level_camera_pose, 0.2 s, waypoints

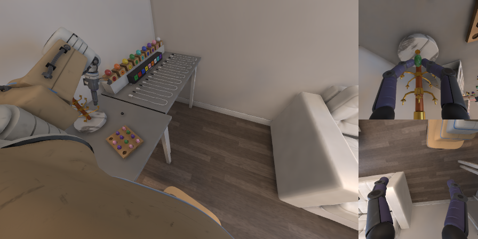R 487 282 -8, 0 100 0, -85 0 53, 126, tips 0 -74 146, 0 74 147. L -477 454 509, -31 93 -20, 55 0 -84, 11, tips 0 14 146, 0 -14 146. Base. Head 32 50. Camera 584, 0 77 64, 100 0 0
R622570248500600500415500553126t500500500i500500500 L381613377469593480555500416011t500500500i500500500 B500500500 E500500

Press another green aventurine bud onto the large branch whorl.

R622571248500600500415500553126 L381615377469593480555500416000t500492497i500512496 E499500
